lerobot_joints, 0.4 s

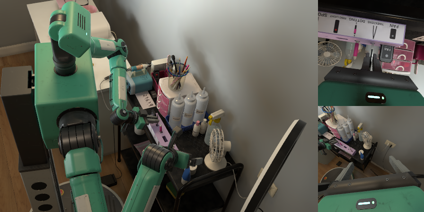R joints 6 62 27 143 -92 86 -8, 419 -318 461, 60 43 -67, 73 -63 25, 110. L joints 45 39 -108 123 -29 -97 109, 449 161 100, 90 13 -42, -13 99 1, 9. Torso joints 767. Base. Camera 91 -1035 1527, 20 66 -73, 97 -21 8
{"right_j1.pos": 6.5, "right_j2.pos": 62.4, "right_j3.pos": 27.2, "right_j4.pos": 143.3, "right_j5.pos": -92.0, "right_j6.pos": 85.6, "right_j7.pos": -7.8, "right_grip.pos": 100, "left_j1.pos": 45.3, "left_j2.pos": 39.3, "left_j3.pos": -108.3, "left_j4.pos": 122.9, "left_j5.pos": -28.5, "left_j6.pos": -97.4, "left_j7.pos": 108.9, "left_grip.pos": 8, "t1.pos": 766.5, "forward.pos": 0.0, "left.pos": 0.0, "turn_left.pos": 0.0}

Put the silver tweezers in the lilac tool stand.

{"right_j1.pos": 6.5, "right_j2.pos": 62.4, "right_j3.pos": 27.2, "right_j4.pos": 143.3, "right_j5.pos": -92.0, "right_j6.pos": 85.6, "right_j7.pos": -7.8, "right_grip.pos": 100, "left_j1.pos": 44.5, "left_j2.pos": 39.0, "left_j3.pos": -108.3, "left_j4.pos": 121.2, "left_j5.pos": -29.1, "left_j6.pos": -96.4, "left_j7.pos": 109.6, "left_grip.pos": 0, "t1.pos": 766.5, "forward.pos": -0.1, "left.pos": 0.1, "turn_left.pos": 0.0}
